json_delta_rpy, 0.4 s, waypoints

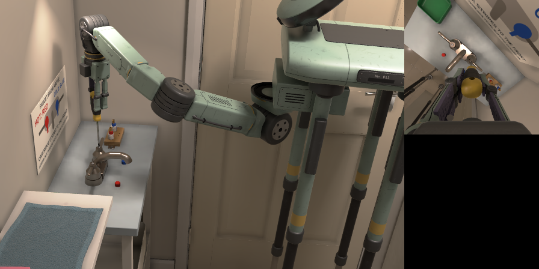R 769 -18 235, 0 0 -100, 74 -68 0, 31. Camera 331 1394 954, 6 -87 -49, -99 -10 6

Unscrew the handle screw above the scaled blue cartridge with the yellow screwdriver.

{"arm": {"position": {"x": -0.7, "y": 1.2, "z": -2.0}, "rotation": {"roll": 0.0, "pitch": 0.0, "yaw": 53.3}, "grip": 0.18}}
